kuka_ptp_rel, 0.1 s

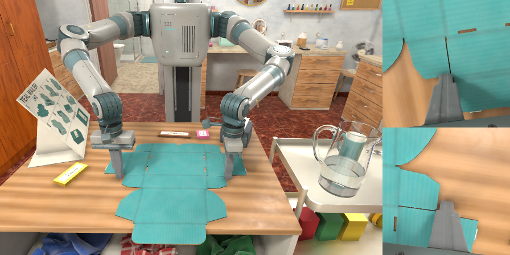R joints 88 21 -117 65 101 -64 42, 731 -183 12, 0 0 -100, 0 -100 0, 0. L joints 77 25 -92 66 82 -78 -48, 730 195 15, 0 0 -100, -100 0 0, 0. Torso joints 649. Base. Camera 1380 72 547, -88 -1 -47, -1 100 1

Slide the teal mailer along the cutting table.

R: PTP_REL {A1 0.38, A2 0.14, A3 -0.05, A4 0.55, A5 0.03, A6 -0.11, A7 0.34}
R: GRIP(2.4)
L: PTP_REL {A1 0.24, A2 0.06, A3 0.07, A4 0.34, A5 0.05, A6 -0.26, A7 0.25}
SET_torso({t1 8.1})
